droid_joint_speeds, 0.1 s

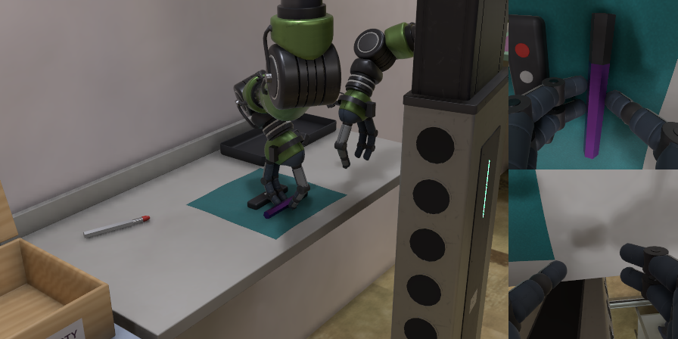R joints -8 -48 116 44 -62 88, 140 -145 69, 0 0 -100, -16 -99 0, 46, tips 0 -32 146, 12 31 146, -12 31 146. L joints -44 -10 86 23 -109 36, 219 26 17, 0 0 -100, -99 16 0, 15, tips 0 19 145, 12 -14 147, -12 -13 146. Torso joints 845. Base. Camera -427 1131 642, 50 -77 -40, -84 -53 -3

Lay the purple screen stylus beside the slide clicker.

[0.00, 0.00, 0.00, 0.00, 0.00, 0.00, 0.63, 0.000, 0.000, 0.000, 0.000, 0.000, 0.000, 0.000, 0.000, 0.000, 0.00, 0.00, 0.00, 0.00, 0.00, 0.00, 0.84, 0.000, 0.000, 0.000, 0.000, 0.000, 0.000, 0.000, 0.000, 0.000, 0.000, 0.000, 0.000, 0.00]
